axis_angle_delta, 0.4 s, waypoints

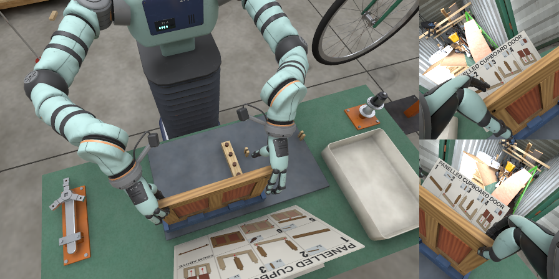R 663 -174 267, -1 25 -97, 100 3 0, 15, tips 12 23 105, 17 52 105, 3 51 105. L 658 77 265, 1 -26 -97, -100 -3 -1, 81, tips 13 10 103, 20 -88 105, 5 -89 105. Base. Camera 814 -98 832, -44 12 -89, 29 96 -2

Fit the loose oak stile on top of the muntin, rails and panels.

right position: 0.0 0.0 -0.2; rotation: -0.26 0.43 -0.86 0.7; gripper: 7.6; thumb: 0.0 -3.0 0.0; index: 0.3 3.1 0.1; middle: 0.3 3.6 0.1
left position: 0.0 0.0 0.1; rotation: 0.22 0.06 -0.97 0.8; thumb: 0.0 0.0 0.0; index: 0.0 -0.2 -0.1; middle: 0.0 -0.1 0.0
base: 0.0 0.1 0.0
